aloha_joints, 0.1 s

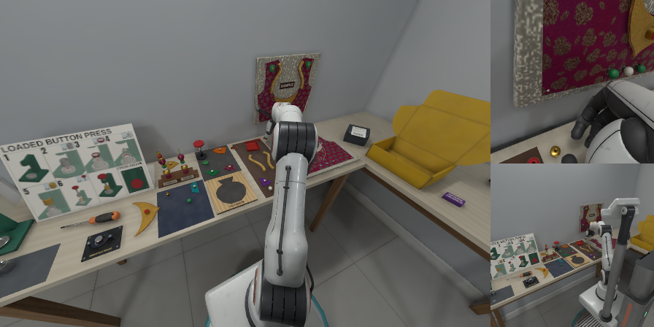R joints 35 37 72 -4 33 13, 754 -421 33, 27 17 -95, 60 -80 3, 12, tips 24 43 154, 25 91 157, 9 62 105, -14 57 94, -31 56 84. Torso joints 340. Base. Camera 17 116 595, 67 -34 -66, -45 -89 0
[0.608, 0.643, 1.263, -0.066, 0.582, 0.219, 0.09, 0.024, 0.043, 0.154, 0.025, 0.091, 0.157, 0.009, 0.062, 0.105, -0.014, 0.057, 0.094, -0.031, 0.056, 0.084, 0.340, 0.000, 0.000, 0.000]

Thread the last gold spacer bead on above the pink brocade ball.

[0.600, 0.642, 1.276, -0.085, 0.555, 0.253, 0.09, 0.024, 0.042, 0.154, 0.024, 0.090, 0.156, 0.009, 0.062, 0.105, -0.014, 0.057, 0.094, -0.030, 0.056, 0.084, 0.340, 0.000, 0.000, 0.000]
